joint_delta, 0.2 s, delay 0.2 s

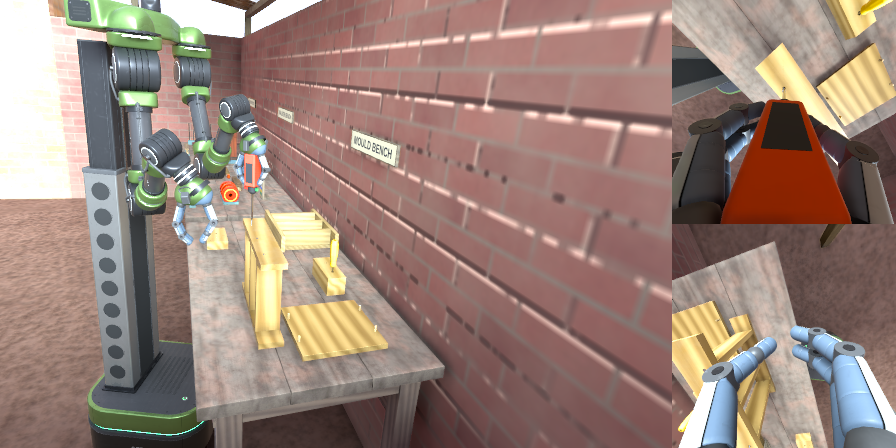R joints 56 2 131 37 -104 129, 348 -503 341, 6 -11 -99, -98 -19 -4, 16, tips 0 -17 146, 12 16 147, -12 16 147. L joints -53 24 116 -20 -103 -161, 411 -155 419, 1 1 -100, 92 -39 0, 35, tips 0 26 144, 12 -26 146, -12 -26 146. Torso joints 749. Base. Camera 720 -1508 745, -2 95 -31, 100 5 8

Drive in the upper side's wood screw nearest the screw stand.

R499501498499501500501t500500500i500499500m500500500 L501494495502509503486t500466484i500526491m500527490 B500500500
